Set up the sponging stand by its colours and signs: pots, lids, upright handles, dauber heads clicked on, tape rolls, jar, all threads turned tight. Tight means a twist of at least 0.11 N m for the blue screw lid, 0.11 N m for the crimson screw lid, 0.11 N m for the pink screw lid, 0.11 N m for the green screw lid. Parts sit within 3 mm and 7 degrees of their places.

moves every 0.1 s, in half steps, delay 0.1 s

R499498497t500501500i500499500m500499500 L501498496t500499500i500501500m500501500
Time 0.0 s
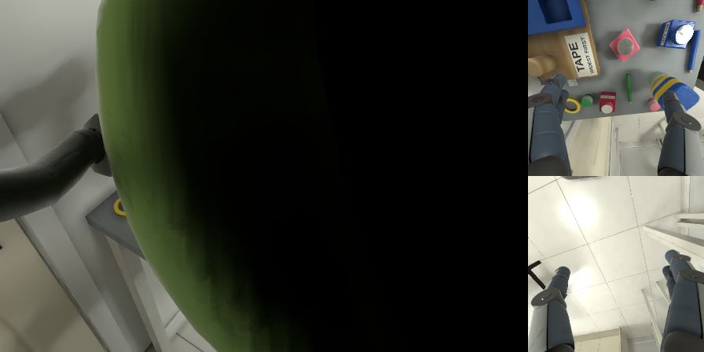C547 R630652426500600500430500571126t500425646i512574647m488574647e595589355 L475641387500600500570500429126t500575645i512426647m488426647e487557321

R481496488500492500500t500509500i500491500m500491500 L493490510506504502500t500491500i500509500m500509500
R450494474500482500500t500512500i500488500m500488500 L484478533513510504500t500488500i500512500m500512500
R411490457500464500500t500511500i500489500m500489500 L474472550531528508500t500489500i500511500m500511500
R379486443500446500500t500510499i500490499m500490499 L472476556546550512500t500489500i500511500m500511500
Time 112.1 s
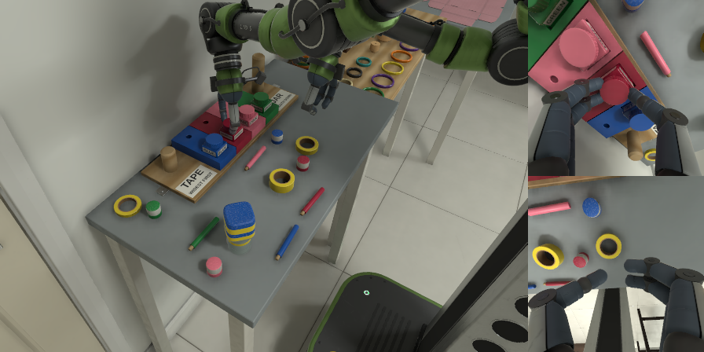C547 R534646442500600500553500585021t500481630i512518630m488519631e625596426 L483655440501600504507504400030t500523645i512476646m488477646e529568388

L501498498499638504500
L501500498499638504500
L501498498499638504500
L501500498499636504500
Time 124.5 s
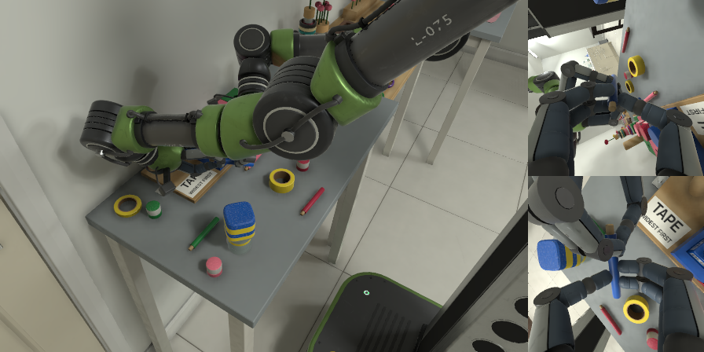C547 R488647395476589462468529590006t500487627i512510630m488510629e581585428 L482644394592533522462589527001t500509630i512491631m488491631e513577351

Lt500498498i500501499m500501499
Li500501498
Lt500496498i500501498m500503499
hold
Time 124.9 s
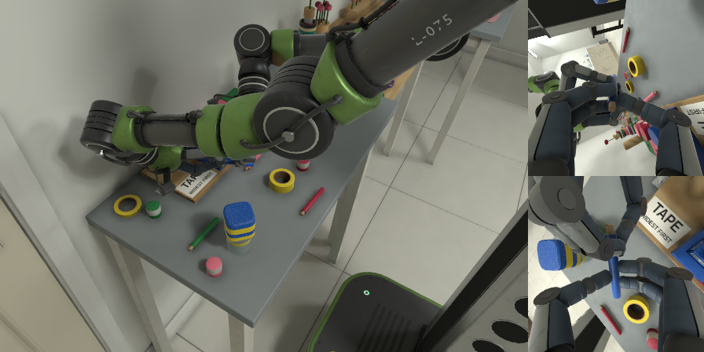C547 R488647395476589462468529590006t500487627i512510630m488510630e581585428 L482644394592533522462589526001t500509629i512491631m488491631e513577351

Rt500504498i500496498m500496498 Lt500497499i500502499
Rt500499500i500499500m500499500
Rt500498500i500501500m500501500
Rt500498500i500503500m500503500
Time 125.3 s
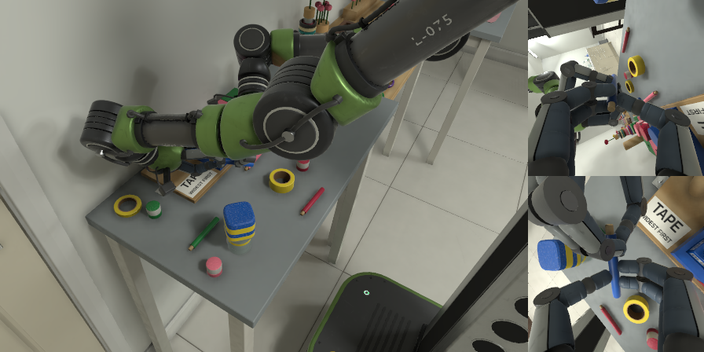C547 R488647395476589462468529590008t500485627i512511630m488510630e581585428 L482644394592533522462589526000t500508630i512491631m488492631e513577351

Rt500497500i500504500m500504500
Rt500493501i500509500m500509500
hold
Rt500497501
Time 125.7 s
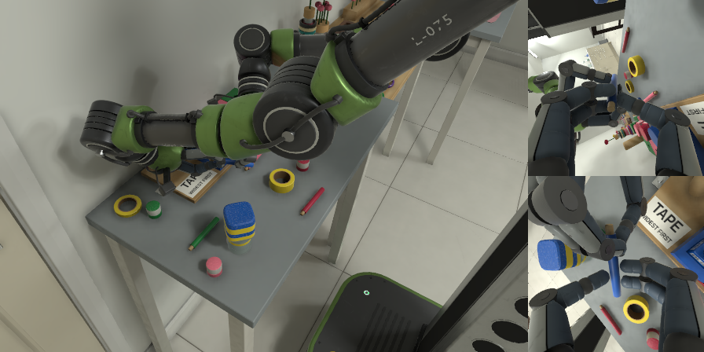C547 R488647395476589462468529590021t500479628i512518630m488518630e581585428 L482644394592533522462589526000t500508630i512491631m488492631e513577351

Rt500499501
Rm500502500
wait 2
R511488504502498507500
R526470512508492515500
